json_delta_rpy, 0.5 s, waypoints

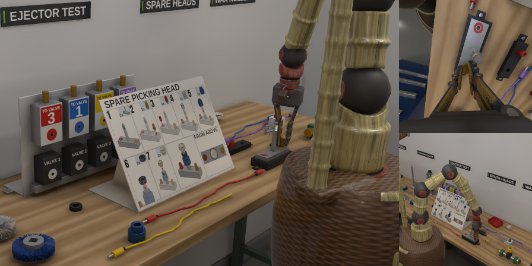R 442 -180 66, 1 0 -100, 83 55 0, 13. Base. Camera -800 1128 692, 75 -58 -33, -59 -80 6

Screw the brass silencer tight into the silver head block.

{"arm": {"position": {"x": -0.7, "y": 1.1, "z": 0.3}, "rotation": {"roll": 0.8, "pitch": -0.2, "yaw": -63.0}, "grip": 0.07}}
